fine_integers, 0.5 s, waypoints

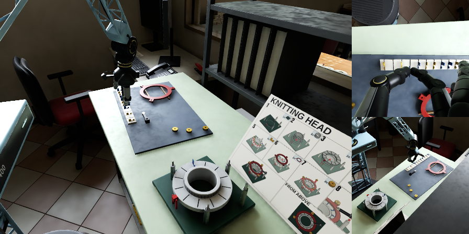R 499 446 89, -10 8 -99, -7 99 9, 0, tips 0 -11 175, 30 118 163, 0 8 177, -30 118 162. Base. Camera 476 -516 632, 23 79 -57, 96 -28 0
49903,44592,8890,1181,-30360,-1351,0,0,-1113,17504,3034,11817,16254,0,829,17728,-3034,11834,16244,0,0,0

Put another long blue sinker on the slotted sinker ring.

55609,32275,11636,-7190,-29749,-1848,0,0,-94,17076,3034,10310,17274,0,-686,17037,-3034,10335,17262,-1,-1,9
